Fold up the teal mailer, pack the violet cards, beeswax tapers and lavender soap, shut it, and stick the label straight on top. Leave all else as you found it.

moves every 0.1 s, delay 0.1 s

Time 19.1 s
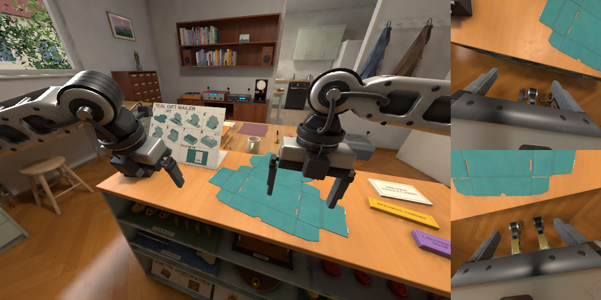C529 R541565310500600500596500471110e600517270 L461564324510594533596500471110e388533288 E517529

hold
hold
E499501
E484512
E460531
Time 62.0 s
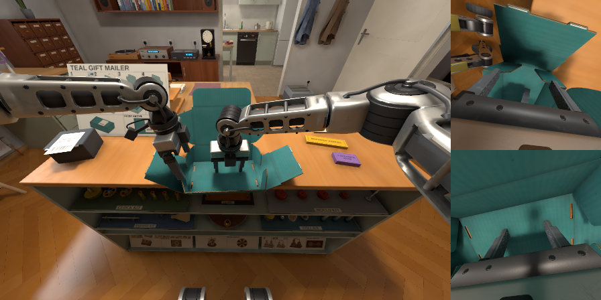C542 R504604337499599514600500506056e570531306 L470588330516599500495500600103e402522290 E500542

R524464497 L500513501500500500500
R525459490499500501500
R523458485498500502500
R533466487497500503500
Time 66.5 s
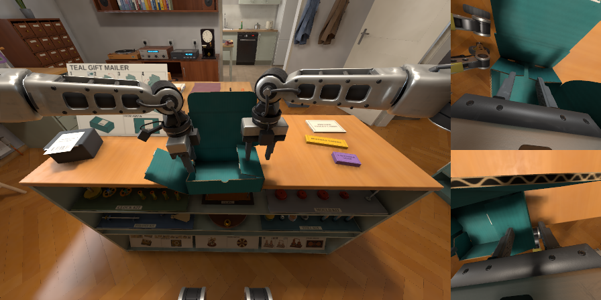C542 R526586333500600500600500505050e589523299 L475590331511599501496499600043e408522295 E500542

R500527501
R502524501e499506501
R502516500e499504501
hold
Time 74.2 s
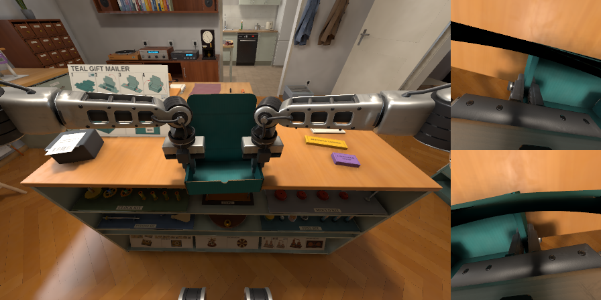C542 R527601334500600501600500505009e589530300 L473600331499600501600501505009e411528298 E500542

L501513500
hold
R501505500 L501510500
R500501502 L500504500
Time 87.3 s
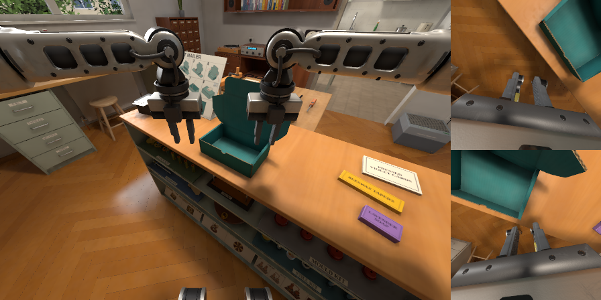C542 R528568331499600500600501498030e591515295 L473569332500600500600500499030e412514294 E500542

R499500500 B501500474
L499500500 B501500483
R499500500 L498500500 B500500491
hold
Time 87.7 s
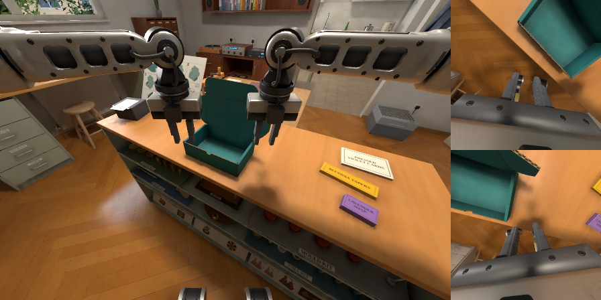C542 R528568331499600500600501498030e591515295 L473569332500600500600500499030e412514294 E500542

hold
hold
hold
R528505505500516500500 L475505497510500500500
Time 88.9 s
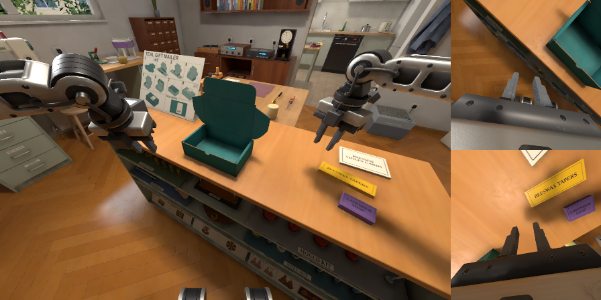C542 R581578340499600500547501412030e614521278 L446573329500594534600500500030e385520272 E500542

R566513511500538499500 L500500500
R566513511500538499500
R565512511500537499500
R563512512500536500500
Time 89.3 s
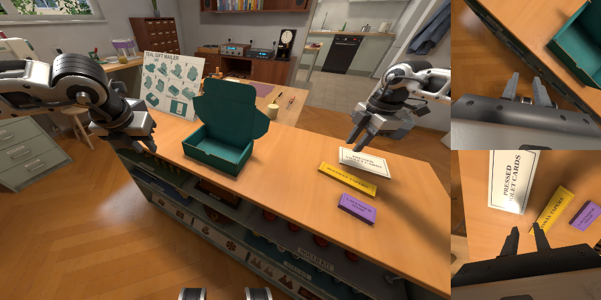C542 R610584345500600500490500401030e618525274 L446573329500594534600500500030e385520272 E500542

R557511511501533500500
R536507507501521499500
R514502503500509499500
hold
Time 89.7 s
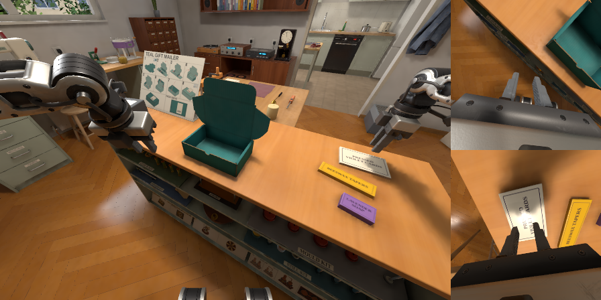C542 R630588349499600500451500413030e615529278 L446573329500594534600500500030e385520272 E500542

R500500501
R500500501
hold
hold
hold
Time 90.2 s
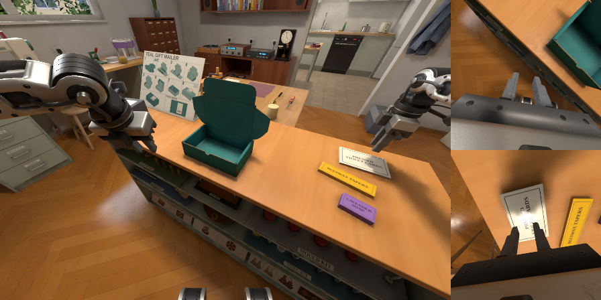C542 R631588349500600500451500413030e615529279 L446573329500594534600500500030e385520272 E500542

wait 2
L499499499
hold
L500500500
hold
R499505500500500500540
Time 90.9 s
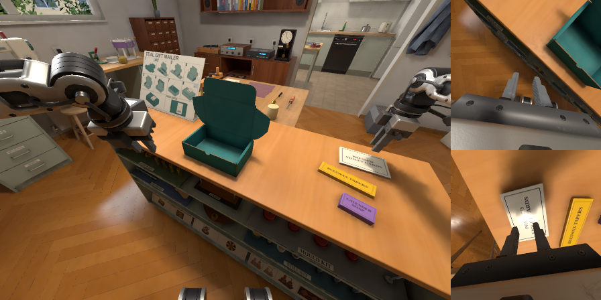C542 R631588349500600500451500413030e615529279 L446573329500594534600500500030e385520272 E500542

R498514499500500500540
R498521498500500500540
R498522499500500500540
R498521499500500500535
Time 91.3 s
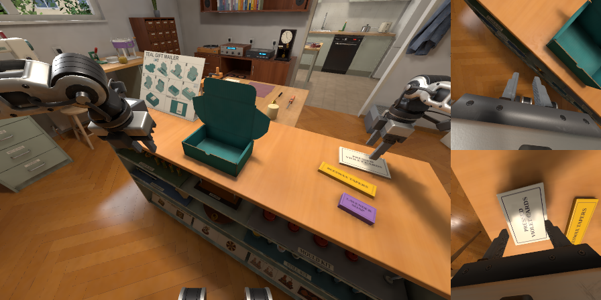C542 R630593349500600500451500413075e615531279 L446573329500594534600500500030e385520272 E500542

R499519500
R500518500
R500517500
R500512500
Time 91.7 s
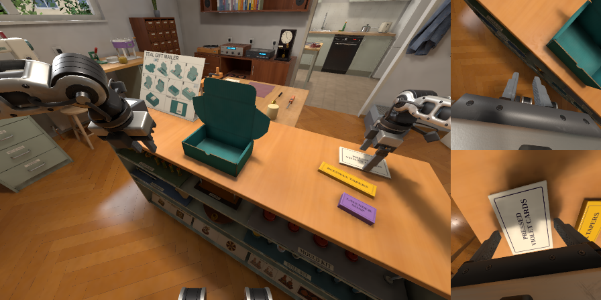C542 R630602348500600500451500413110e615535279 L446573329500594534600500500030e385520272 E500542

hold
hold
hold
R500500500500500500482
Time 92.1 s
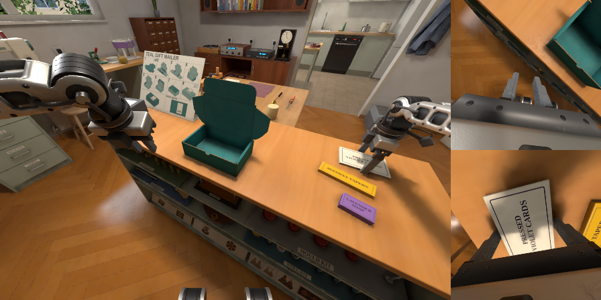C542 R629605348500600500451500413110e614536280 L446573329500594534600500500030e385520272 E500542

hold
hold
hold
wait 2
R500490500e502492498
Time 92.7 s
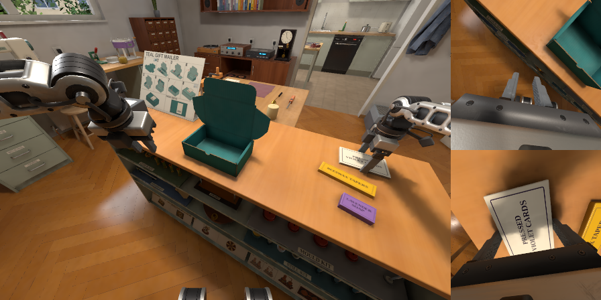C542 R629605348500600500451500413102e614536280 L446573329500594534600500500030e385520272 E500542

R500478500e502487497
R498463500e503484495
R493454498500500500500e505481492
R477461495e507481487
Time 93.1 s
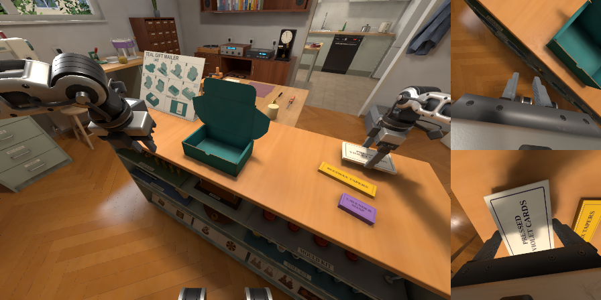C542 R629596349500600500451500413102e615531278 L446573329500594534600500500030e385520272 E500542

R460475491
R450487489500500500500
R446494488
R444497488500500500500
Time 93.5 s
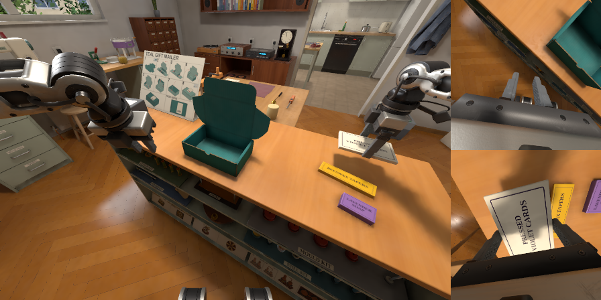C542 R614583345501600501451501413102e619525273 L446573329500594534600500500030e385520272 E500542

R444498488
R444498488
R444497488e492493510
R444497488500500500500e489491513
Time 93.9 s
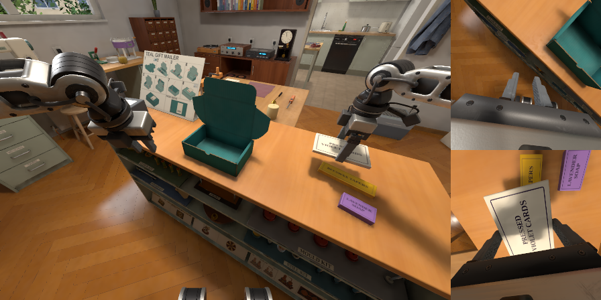C542 R589582339501600501451502413102e618524273 L446573329500594534600500500030e385520272 E500542

R445498488501500500500e487492515
R445498488
R445497488
R445497488
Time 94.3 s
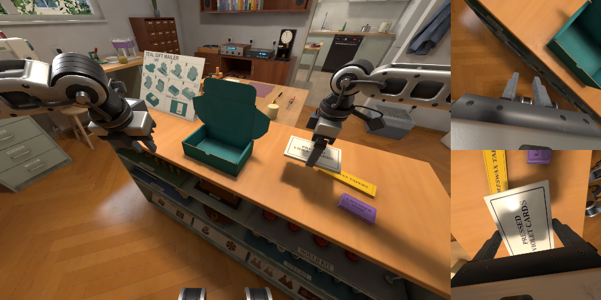C542 R565581334501600502451503413102e612520280 L446573329500594534600500500030e385520272 E500542

R445497488
R445497488e469491523
R445498491501500500500e464490523
R445499500
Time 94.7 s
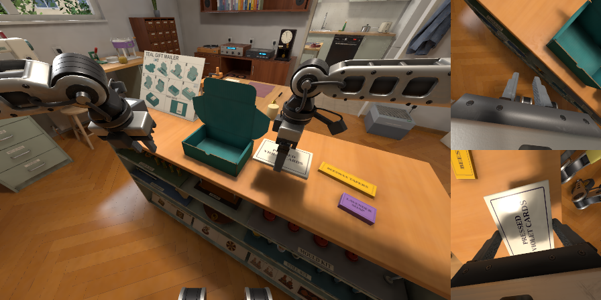C542 R540580329501600502451502413102e600517290 L446573329500594534600500500030e385520272 E500542

R447499511
R452501524500499500500
R456503534501499500500
R459504539
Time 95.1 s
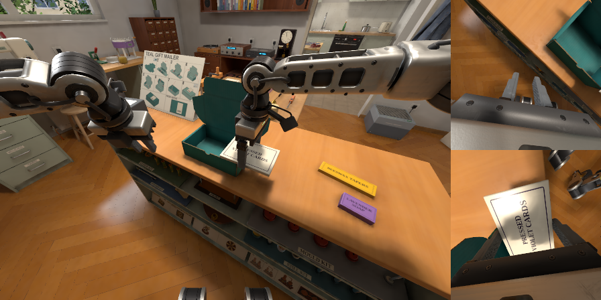C542 R517580333502600502451503413102e580516300 L446573329500594534600500500030e385520272 E500542

R461504540
R465503538
R468503535502500500500
R478502524
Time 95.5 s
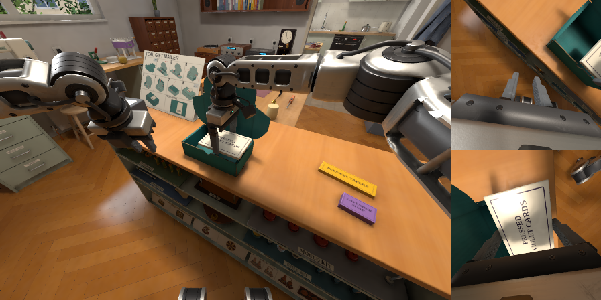C542 R499581349502600502451503413102e556521305 L446573329500594534600500500030e385520272 E500542

R491501512
R499500505
hold
hold
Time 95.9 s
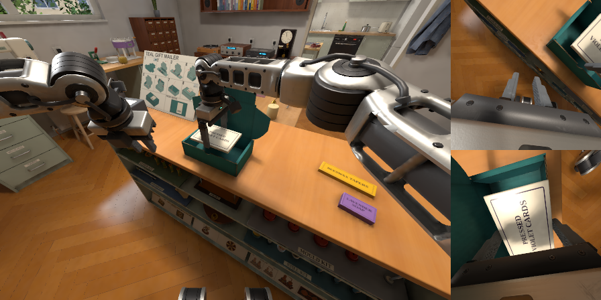C542 R493582356502600504451504413102e544524304 L446573329500594534600500500030e385520272 E500542

hold
R505506506
R507513510
R505519507
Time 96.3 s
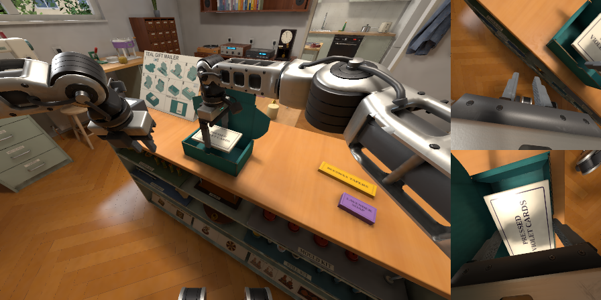C542 R494584358502600504451505413102e544525305 L446573329500594534600500500030e385520272 E500542

R502522503500500500500
R501524501499500500500
R500524500
R499523500
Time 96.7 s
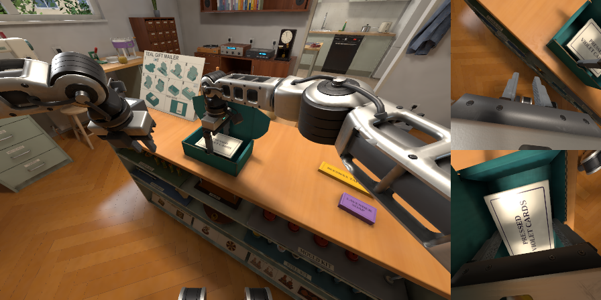C542 R495594359502600503451503413102e543531305 L446573329500594534600500500030e385520272 E500542

R500520500499500501500
R500517500
R500514500
R500508500
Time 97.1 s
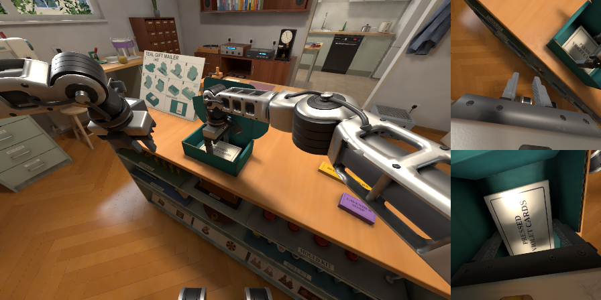C542 R495603359501600502451502413102e541536304 L446573329500594534600500500030e385520272 E500542

hold
hold
hold
R500500500500500500510
R500500500500500500503
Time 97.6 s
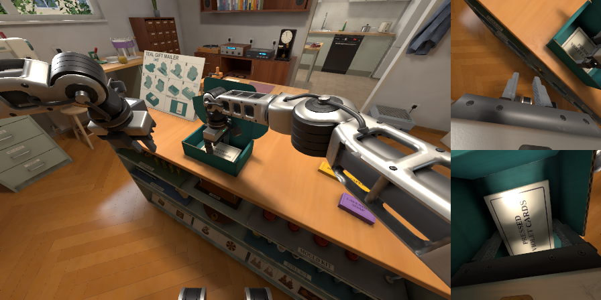C542 R495604359501600502451502413102e541537304 L446573329500594534600500500030e385520272 E500542

R500496500
R500486500
R500485500
R500492500
